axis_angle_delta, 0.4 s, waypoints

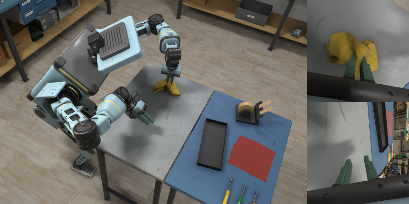R 516 -140 898, 77 0 -63, 63 0 77, 30. L 525 193 881, 0 -1 -100, 100 9 0, 12. Base. Camera 757 -1000 2061, -17 64 -75, 94 32 6

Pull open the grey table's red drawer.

right position: 0.0 0.0 0.0
left position: -0.6 -0.3 4.8; rotation: 0.03 -0.01 -1.00 17.5; gripper: 0.6
base: 0.0 0.0 0.0
